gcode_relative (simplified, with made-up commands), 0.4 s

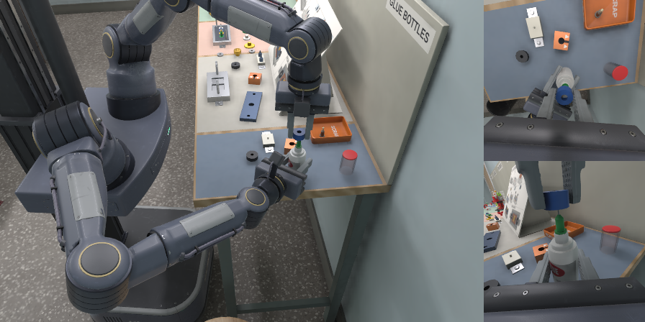R 553 -100 42, 49 85 -18, 87 -50 0, 40. L 547 -110 137, 0 0 -100, 100 -8 0, 27. Base. Camera 486 -771 681, -8 72 -69, 100 8 -3

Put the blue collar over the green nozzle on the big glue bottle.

T1 G91 G1 X0.0 Y0.0 Z0.0 A0.0 B0.0 C0.0 S32.4
T2 G91 G1 X-0.5 Y-0.3 Z-12.8 A0.0 B0.0 C0.0 S21.2
